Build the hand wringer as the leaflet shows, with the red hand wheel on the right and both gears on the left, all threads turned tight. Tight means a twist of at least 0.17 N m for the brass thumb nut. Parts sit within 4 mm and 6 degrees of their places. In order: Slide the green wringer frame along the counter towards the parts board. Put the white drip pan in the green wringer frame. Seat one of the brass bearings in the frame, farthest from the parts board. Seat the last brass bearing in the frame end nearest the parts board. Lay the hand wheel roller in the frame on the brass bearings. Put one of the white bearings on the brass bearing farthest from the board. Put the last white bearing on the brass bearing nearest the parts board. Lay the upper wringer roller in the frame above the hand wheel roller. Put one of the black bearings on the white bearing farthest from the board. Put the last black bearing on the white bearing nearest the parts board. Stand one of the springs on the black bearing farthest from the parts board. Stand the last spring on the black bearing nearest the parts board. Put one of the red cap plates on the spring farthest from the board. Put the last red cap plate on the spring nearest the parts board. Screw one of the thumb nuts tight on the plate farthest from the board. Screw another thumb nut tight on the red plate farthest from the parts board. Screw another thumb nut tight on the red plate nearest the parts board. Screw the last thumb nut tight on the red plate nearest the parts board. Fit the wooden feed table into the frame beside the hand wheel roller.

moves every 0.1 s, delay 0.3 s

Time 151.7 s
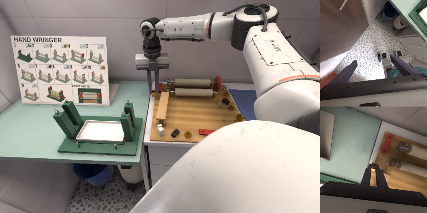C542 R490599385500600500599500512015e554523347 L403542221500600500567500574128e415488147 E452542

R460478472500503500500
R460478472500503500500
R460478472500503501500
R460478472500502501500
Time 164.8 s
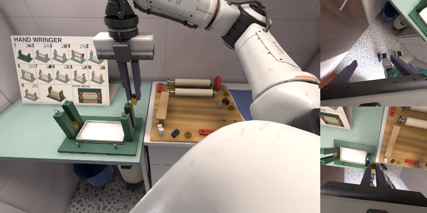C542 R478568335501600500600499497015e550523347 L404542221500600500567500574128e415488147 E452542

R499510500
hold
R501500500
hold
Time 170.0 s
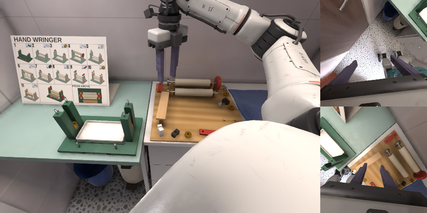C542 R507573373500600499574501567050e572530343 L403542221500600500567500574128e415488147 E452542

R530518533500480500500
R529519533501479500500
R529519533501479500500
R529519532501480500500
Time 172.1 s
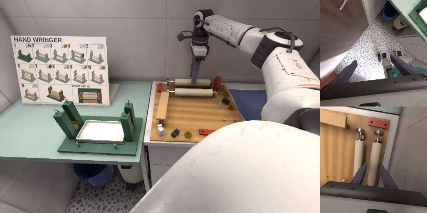C542 R541598410500600500504500600050e573536343 L403542221500600500567500574128e415488147 E452542

hold
hold
hold
R500500500500499500473
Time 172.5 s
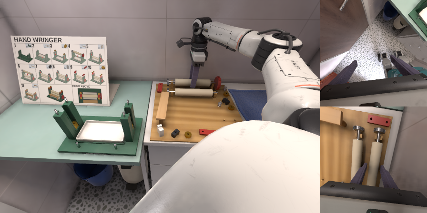C542 R541604410500600500504500600050e574537343 L403542221500600500567500574128e415488147 E452542

hold
hold
hold
hold
R500500500
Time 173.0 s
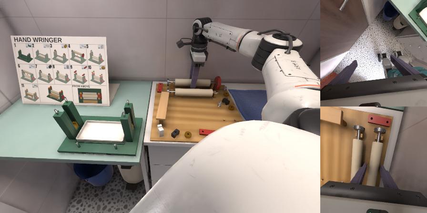C542 R541604410500600500503500600050e574537343 L403542221500600500567500574128e415488147 E452542

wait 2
R500491500
R498482499
R492472494
R484466488
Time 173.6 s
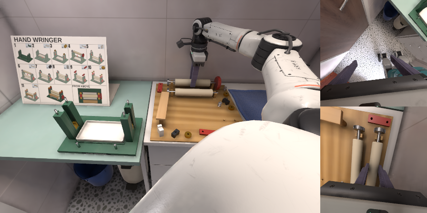C542 R541604410500600500503500600035e574537343 L403542221500600500567500574128e415488147 E452542

R474468480
R466474473
R463477470500500499500
R462478470
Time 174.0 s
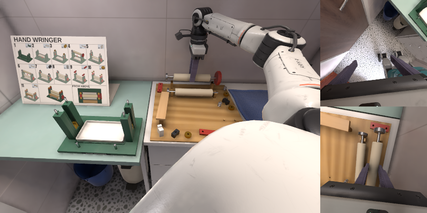C542 R537594408500600500503500600035e574535343 L403542221500600500567500574128e415488147 E452542

R461478470
R461479470
R461479470e485490504
R461481469
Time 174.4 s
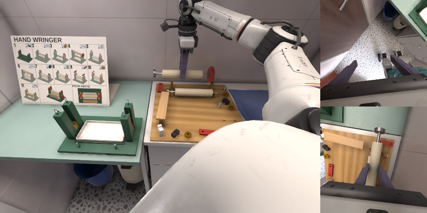C542 R522583396501600501503499600035e573533343 L403542221500600500567500574128e415488147 E452542

R460483469
R460485469
R460487468
R459489468500501501500
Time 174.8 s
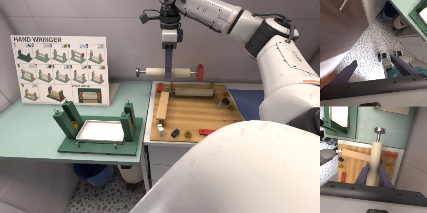C542 R505575382501600500503500600035e566529345 L403542221500600500567500574128e415488147 E452542

R459491468
R459493468e470486501
R459495467e468483499
R459497468e466487498
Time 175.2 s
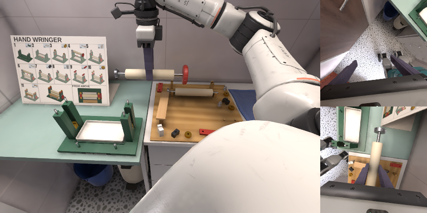C542 R488569368500600500504500600035e555526347 L403542221500600500567500574128e415488147 E452542

R459499468e464492497
R459499468e462493495
R459499468e461492492
R461500469500500500500
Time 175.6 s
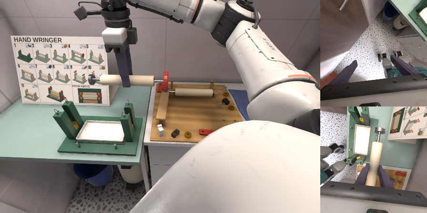C542 R470568354500600500504499600035e541521347 L403542221500600500567500574128e415488147 E452542

R469507475
R478515482
R489518491
R496516497
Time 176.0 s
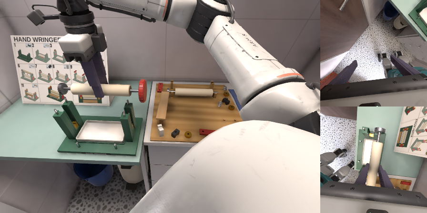C542 R452567340501600500505500600035e525518343 L403542221500600500567500574128e415488147 E452542

R500509500
hold
hold
R500499500
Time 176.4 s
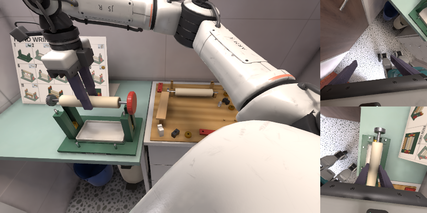C542 R446575335500600500504500600035e520520342 L403542221500600500567500574128e415488147 E452542

hold
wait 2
R501504499
R502509498
R502518499500499499500
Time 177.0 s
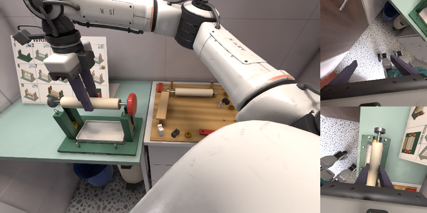C542 R446576335500600500504500600035e520521343 L403542221500600500567500574128e415488147 E452542

R501524500
R500528500
R500528500
R501529500
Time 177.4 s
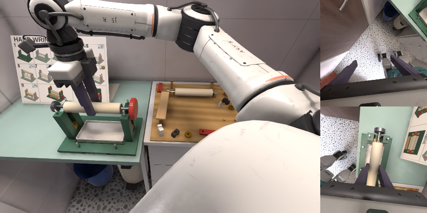C542 R446582335501600500504500600035e520523343 L403542221500600500567500574128e415488147 E452542

R501528500
R500522500
R500515499
R500509499
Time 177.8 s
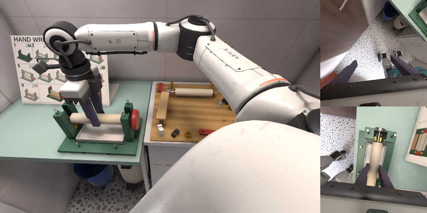C542 R447595335501600500504500600035e521529344 L403542221500600500567500574128e415488147 E452542

R500505500
R500502500
hold
hold
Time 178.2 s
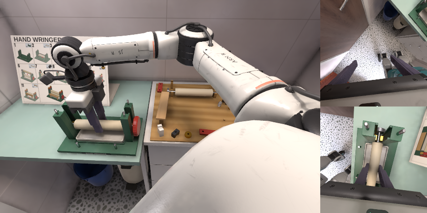C542 R447601335501600500503500600035e521533345 L403542221500600500567500574128e415488147 E452542

hold
R501500500500500500513
hold
hold
hold
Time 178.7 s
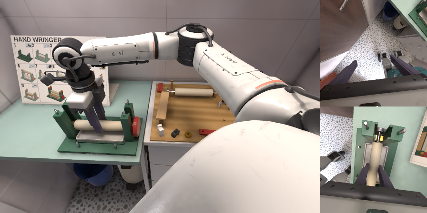C542 R447602335500600500504500600035e521533345 L403542221500600500567500574128e415488147 E452542

hold
hold
hold
hold
R500491500
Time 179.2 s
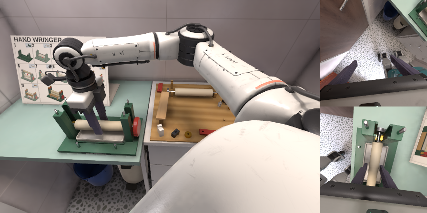C542 R447602335500600500504500600048e521533345 L403542221500600500567500574128e415488147 E452542

R499479500
R499465500
R500454500
R501448500
R503447500499501500500e500473495
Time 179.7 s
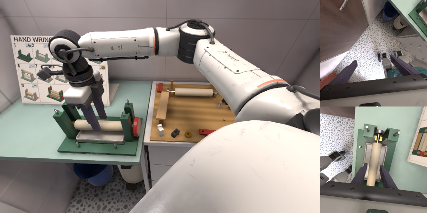C542 R447596335500600500504500600048e521531345 L403542221500600500567500574128e415488147 E452542

R512453500499504500500
R522463500500507499484
R536480500500510499500
R546496499500513500500
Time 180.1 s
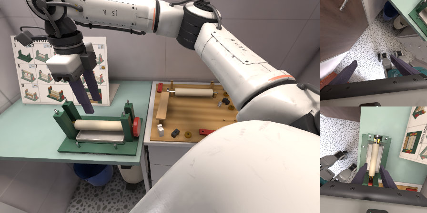C542 R448573335500600500505500600048e521522343 L404542221500600500567500574128e415488147 E452542

R551508499500515500500
R553513499500515499500
R554515499499515499500
R554515499499516499500
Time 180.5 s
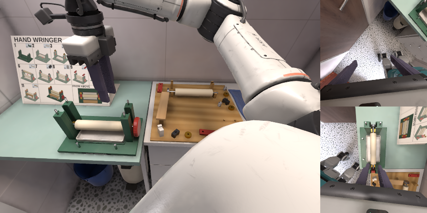C542 R464567335499600500521500598032e534518345 L403542221500600500567500574128e415488147 E452542

R554516499499516499500
R554516499499515499500
R554516499499515499500
R554515499500516499500
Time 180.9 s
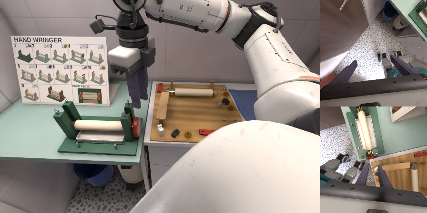C542 R487573335499600500544500590032e557523346 L403542221500600500567500574128e415488147 E452542

R554515499500516499500
R554515499500515499500
R554515499499515499500
R553515499499516499500e544523457
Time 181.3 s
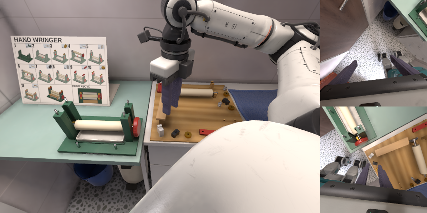C542 R511579335499600500563500577032e580531340 L403542221500600500567500574128e415488147 E452542

R553515499500516499500e541522452
R553515499500515499500e539510445
R553515499500515499500e535498440
R551514499500515499500e528489440
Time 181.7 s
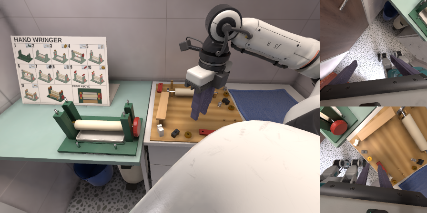C542 R534586334499600500580501560032e602540323 L403542221500600500567500574128e415488147 E452542

R545513500500513499500e519485448
R536513500500510499500
R521515500500506499500
R509515500
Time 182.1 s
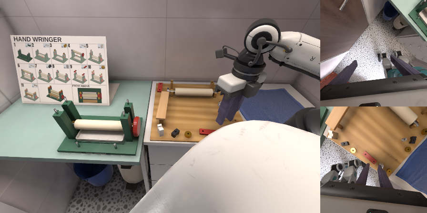C542 R557592334500600500591500541032e617541297 L403542221500600500567500574128e415488148 E452542

R503510500
R500504500501500500500
hold
hold
